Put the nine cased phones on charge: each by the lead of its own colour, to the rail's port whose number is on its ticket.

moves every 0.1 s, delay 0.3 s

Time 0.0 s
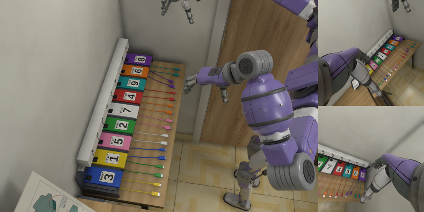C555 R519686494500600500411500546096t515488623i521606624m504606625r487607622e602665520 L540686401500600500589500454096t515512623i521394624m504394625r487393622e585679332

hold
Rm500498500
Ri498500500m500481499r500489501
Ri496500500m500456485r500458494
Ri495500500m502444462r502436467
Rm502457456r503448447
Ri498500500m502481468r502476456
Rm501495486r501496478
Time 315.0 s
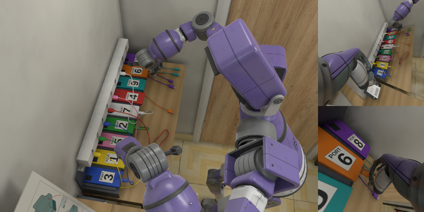C555 R499788510519598490526505596000t517538607i522553609m506545563r490544556e550709507 L484701350500600500558500418005t517468606i518438608m506457574r490459566e535687277

R507500499t501504498i498496498r500499500
R504500500m500500501r500499501
Rm500500502r500499502
hold
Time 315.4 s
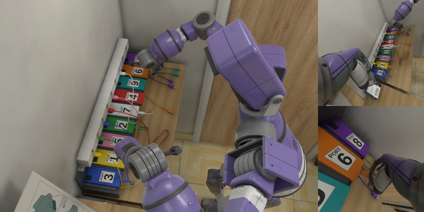C555 R501788509518598490526505597000t517538607i520552608m506545563r490544556e552709508 L483701350500600500558500418005t517468606i518438608m506457574r490459566e535687277

hold
R502501499499501499500
R503501499500502499500
R506502499500504500500
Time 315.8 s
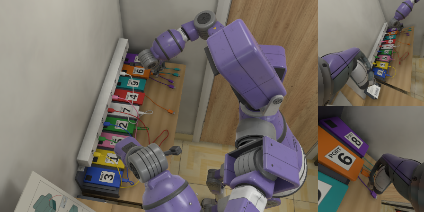C555 R501788509518598490526505596000t517538607i519552608m506545565r490542558e552709508 L483701350500600500558500418005t517468606i518438608m506457574r490459566e535687277

R507502498500505500500
R504502499
R500501499500502499500
hold
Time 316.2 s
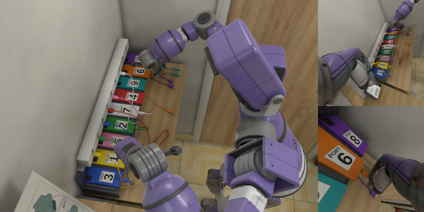C555 R503789509519598489529505596000t518538607i519552608m506545565r490542558e552709509 L483701350500600500558500418005t517468606i518438608m506457574r490459566e535687277

R498500500
R499500501
hold
hold
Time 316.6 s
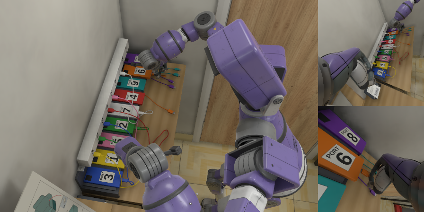C555 R504789509519597489533505594000t518538607i519552608m506545565r490542558e552710508 L483701350500600500558500418005t517468606i518438608m506457574r490459566e535687277

R499500500
R498501501501499500500
R497502501502499500500
R497503501502500500500
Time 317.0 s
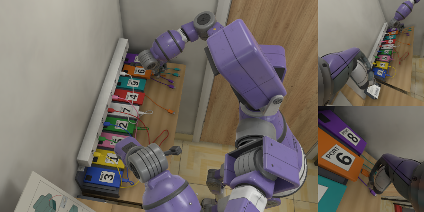C555 R503789509519597489532505594000t518538607i519552608m506545565r490542558e552710508 L484701350500600500558500418005t517468606i518438608m506457574r490459566e535687277

R496502500
R497501500
R497499500
R498497499
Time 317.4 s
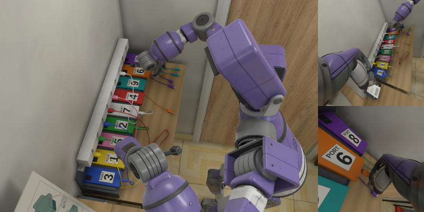C555 R502790509519598491532502595000t518538607i519552608m506545565r490542558e551710508 L483701350500600500558500418005t517468606i518438608m506457574r490459566e535687277

R499495497
R500495497
hold
R500500501
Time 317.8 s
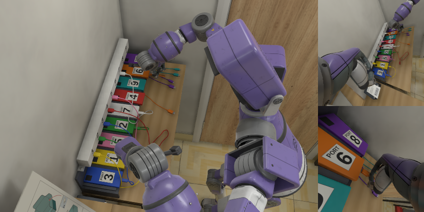C555 R501789509519598491532502595000t518539607i519552608m506545565r490542558e550710507 L483701350500600500558500418005t517468606i518438608m506457574r490459566e535687277

R500503503
R500504503
hold
R499499500
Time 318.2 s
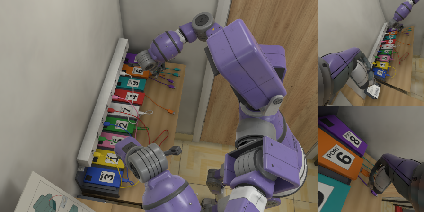C555 R501789509519598491532503595000t518539607i519552608m506545565r490542558e550710507 L484701350500600500558500418005t517468606i518438608m506457574r490459566e535687277

R498498499
R498499499
R499500500500499500500
R499499502501496500500
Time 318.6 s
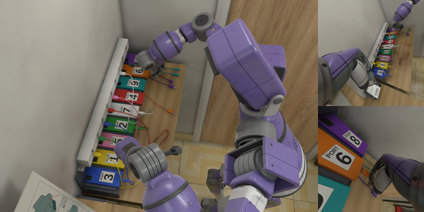C555 R501789509519598491532502595000t517539607i519552608m506545565r490542558e550710507 L484701350500600500558500418005t517468606i518438608m506457574r490459566e535687277

R499499502501495501500
R499499502500495501500
R499499502500496501500e502495501
hold
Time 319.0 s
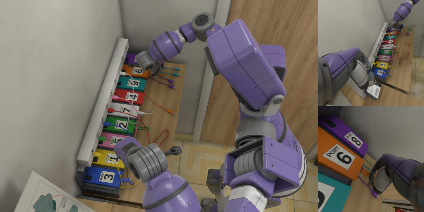C555 R500789509519598492528502596000t517539607i519552608m506545565r490542558e550710507 L483701350500600500558500418005t517468606i518438608m506457574r490459566e535687277

R500499500500499500500
hold
R500500500
hold
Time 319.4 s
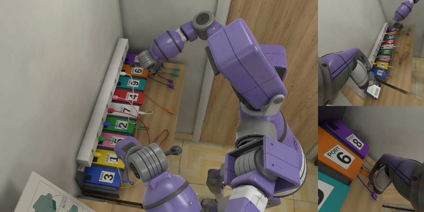C555 R500789510518598493524502597000t518539607i519552608m506545565r490542558e551709507 L484701350500600500558500418005t517468606i518438608m506457574r490459566e535687277

Rt501506497i501495497
R499500500t501507496i501494496r500500499
R497500500500500499500m500500499
R495500500m500500498r500501498
R494500501t501507496
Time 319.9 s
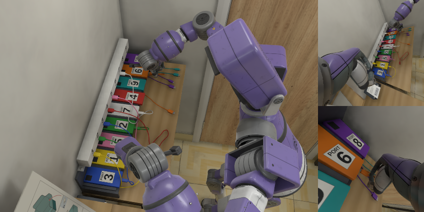C555 R500789510519598493524502597000t518539607i519551608m506545565r490542558e550709507 L484701350500600500558500418005t517468606i518438608m506457574r490459566e535687277

R493500502t501509495i501493495
R492500501t502510494i502491494
R491499500t502512493i502490493
R490499501t503513492i503488492
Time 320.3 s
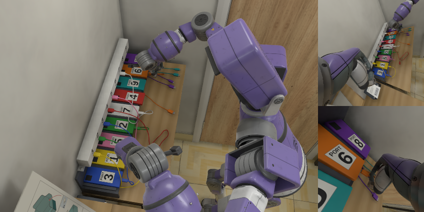C555 R499789511520598493524502597000t517539607i519552608m507545563r490543556e549709506 L484701350500600500558500418005t517468606i518438608m506457574r490459566e535687277

R489499501t503514491i503487491
R488499501t504515490i503486490
R487499502
R485498502
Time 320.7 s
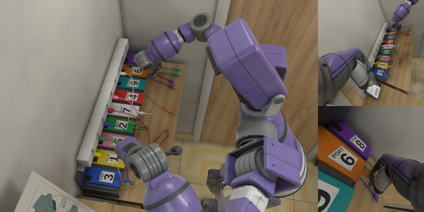C555 R498789511521598493524502597000t515539607i519552608m507545563r490543556e548710506 L484701350500600500558500418005t517468606i518438608m506457574r490459566e535687277

R484498502
R483498503
R481498503
R497502501500500500500
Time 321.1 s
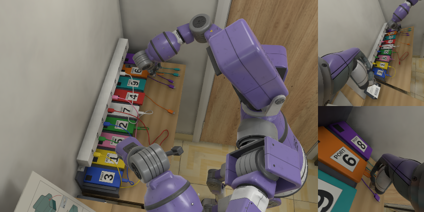C555 R497789511521598493524502597000t512540607i519552609m507545563r490543556e546710505 L484701349500600500558500418005t517468606i518438608m506457574r490459566e535687277

hold
Rt508512493i503488491
Rt507509495i502491494m500500501r500499501
Rt507506497i502494496m500500503r500499502
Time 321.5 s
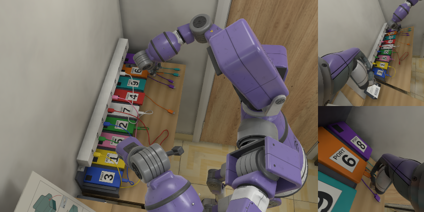C555 R497790511520598493525501597000t511540606i519552609m507545563r490543556e546710505 L484701349500600500558500418005t517468606i518438608m506457574r490459566e535687277

Rt506505498i501494497m500499504r500498504
hold
Ri500494496m500499503r500499503
hold
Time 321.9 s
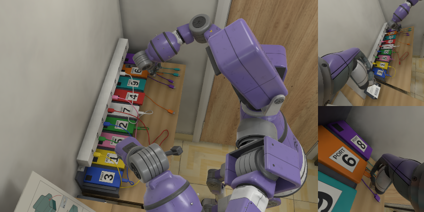C555 R497790511521597493525501597000t512540607i520552609m507545565r490542557e546711505 L484701349500600500558500418005t517468606i518438608m506457574r490459566e535687277

R499501500500500500500t506507496i502493495m500500502
hold
Rt505508496i501492495
Rt504509495i500491494m500500499
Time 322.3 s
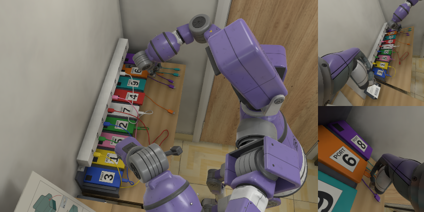C555 R497790511521597493525501597000t513539607i519552609m507543568r490541561e546711505 L484701349500600500558500418005t517468606i518438608m506457574r490459566e535687277

R499500500
Rt505510494i502490493m500500498r500500499
hold
Rt504512494i501489493r500501498
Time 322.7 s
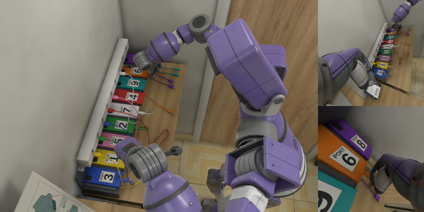C555 R497790511521597493525501597000t514539607i520552609m507544568r490541561e547711505 L484701350500600500558500418005t517468606i518438608m506457574r490459566e535687277

hold
R500500500t505513493i502488492m500501499
hold
Rt505514492i502487491m500501498r500500499
hold
R499500500t505514491r500500499
